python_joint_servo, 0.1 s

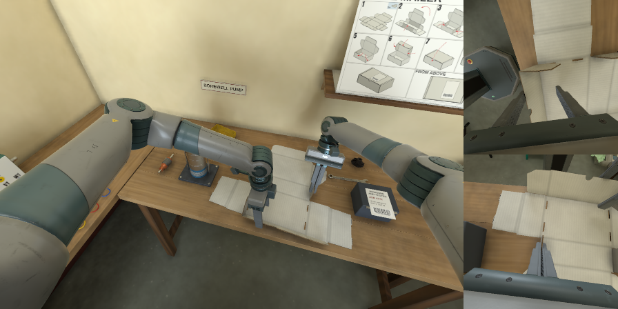R joints 70 22 -85 46 92 -93 37, 668 -238 42, -38 8 -92, 22 98 0, 2. L joints 81 13 -110 98 79 -62 -15, 522 -42 56, -3 -14 -99, 98 -22 0, 80. Torso joints 780. Base. Camera 137 11 728, 70 10 -71, 15 -99 0
right.servo_j([1.219, 0.382, -1.490, 0.811, 1.606, -1.628, 0.640])
right.gripper.move(0.002)
left.servo_j([1.411, 0.228, -1.917, 1.710, 1.386, -1.085, -0.258])
left.gripper.move(0.080)
torso.move(0.780)
base.move(0.000, 0.000, 0.000)

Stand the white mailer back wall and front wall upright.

right.servo_j([1.218, 0.379, -1.491, 0.805, 1.606, -1.627, 0.636])
right.gripper.move(0.000)
left.servo_j([1.411, 0.226, -1.916, 1.708, 1.388, -1.086, -0.259])
left.gripper.move(0.040)
